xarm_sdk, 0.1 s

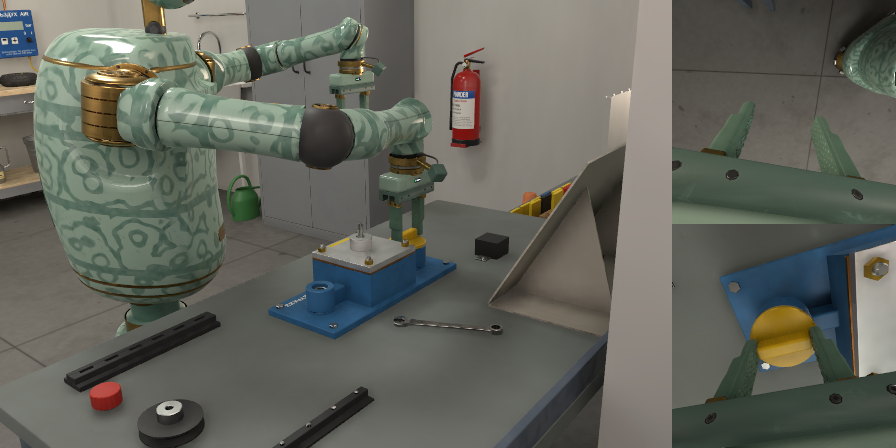R 514 -39 77, 0 0 -100, -66 -75 0, 53. L 420 462 212, 0 0 -100, -77 -63 0, 60. Base. Camera 415 -1245 491, -3 95 -31, 100 2 -4
right.set_servo_cartesian([514.0, -38.9, 77.4, -179.9, 0.3, -41.6])
right.set_gripper_position(412)
left.set_servo_cartesian([420.0, 461.6, 212.2, 180.0, 0.1, -50.7])
left.set_gripper_position(464)
base.move(0.0, 0.0, 0.0)

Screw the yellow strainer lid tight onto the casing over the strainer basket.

right.set_servo_cartesian([514.0, -38.2, 78.0, -179.9, 0.3, -44.1])
right.set_gripper_position(490)
left.set_servo_cartesian([420.0, 461.9, 212.1, 180.0, 0.1, -50.7])
base.move(0.0, -0.1, 0.0)
